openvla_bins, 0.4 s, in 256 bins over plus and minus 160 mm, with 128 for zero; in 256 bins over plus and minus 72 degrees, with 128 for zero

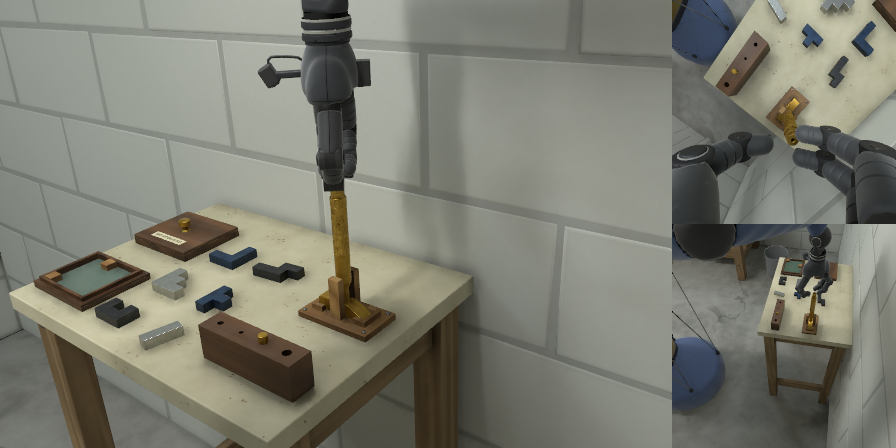R 1 -56 866, 6 91 40, 5 -41 91, 23, tips 0 -24 159, 15 22 161, -15 21 160. Camera 509, -7 -91 -40

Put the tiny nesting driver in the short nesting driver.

95 144 96 123 57 96 36 128 129 128 128 128 128 128 128 128
